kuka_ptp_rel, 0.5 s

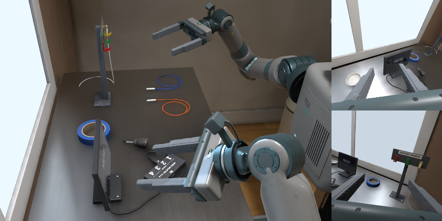R joints -7 61 52 135 -93 60 4, 500 -441 243, 91 38 -17, 40 -92 4, 128. L joints 75 52 -32 126 -102 83 47, 605 203 271, 69 -51 -51, -45 -86 26, 74. Torso joints 547. Camera 647 684 759, -11 -80 -58, -99 13 2

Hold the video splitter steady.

R: PTP_REL {A1 0.02, A2 0.00, A3 0.12, A4 0.03, A5 0.06, A6 0.08, A7 0.02}
L: PTP_REL {A1 13.89, A2 -14.11, A3 -18.79, A4 0.86, A5 -3.26, A6 15.60, A7 32.66}
